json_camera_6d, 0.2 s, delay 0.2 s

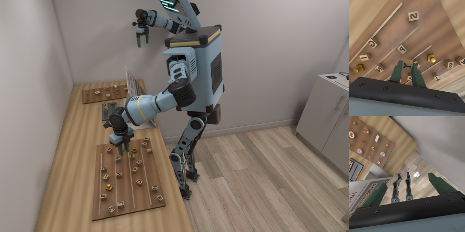R -239 -558 1708, -2 83 56, 40 -50 77, 110. L -252 177 1107, -2 84 55, 64 -41 65, 24. Base. Camera 849, 2 -83 -56
{"right": {"position": [-0.239, -0.558, 1.708], "rotation": [-0.916, -0.240, 0.321, 0.400, -0.503, 0.766], "gripper": 0.110}, "left": {"position": [-0.252, 0.177, 1.107], "rotation": [-0.767, -0.365, 0.527, 0.641, -0.411, 0.648], "gripper": 0.024}, "base": [0.000, 0.000, 0.000]}

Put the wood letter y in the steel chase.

{"right": {"position": [-0.240, -0.558, 1.707], "rotation": [-0.916, -0.240, 0.321, 0.400, -0.502, 0.767], "gripper": 0.110}, "left": {"position": [-0.314, 0.116, 1.197], "rotation": [-0.658, -0.429, 0.618, 0.752, -0.350, 0.558], "gripper": 0.018}, "base": [0.000, 0.000, 0.000]}
